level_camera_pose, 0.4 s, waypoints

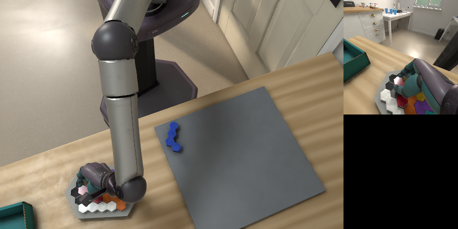R -260 1002 207, -44 85 -28, -53 0 85, 13, tips 16 26 125, 16 63 126, 7 45 63, -10 43 56, -22 41 51. Base. Camera 1049, 0 91 41, 100 0 0
R435751302456585472447500585013t500500500i500500500m500500500r500500500l500500500 B500500500

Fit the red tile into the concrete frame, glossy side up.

R435753302456585472447500585000t502519495i502483494m500499501l501499501
